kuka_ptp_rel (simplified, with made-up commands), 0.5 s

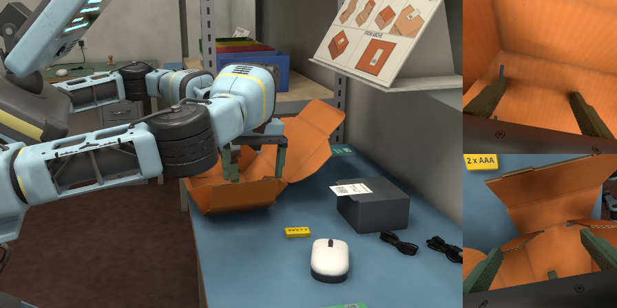R joints 135 15 -88 68 -79 99 -33, 597 -80 95, -8 2 -100, -100 5 9, 110. L joints 133 23 -99 84 -86 82 -123, 598 100 15, 9 -1 -100, -6 -100 0, 89. Torso joints 271. Base. Camera 291 -1000 474, 26 91 -32, 96 -28 -3

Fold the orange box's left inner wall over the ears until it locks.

R: PTP_REL {A1 0.42, A2 1.98, A3 -0.29, A4 5.27, A5 4.90, A6 1.42, A7 4.34}
R: GRIP(108.8)
L: PTP_REL {A1 0.10, A2 -0.03, A3 0.06, A4 -0.11, A5 0.08, A6 0.09, A7 -0.09}
SET_torso({t1 -1.1})
